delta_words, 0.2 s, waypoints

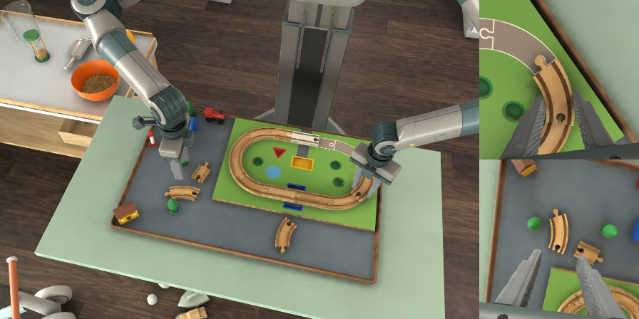R -168 1035 656, 0 100 0, 16 0 99, 52. L 366 1159 651, 0 100 0, 76 0 -65, 40. Base. Camera 1203, 0 84 55, 100 1 0

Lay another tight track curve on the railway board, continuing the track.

R right 0 L down 9 cw 1 close 40 B500500500
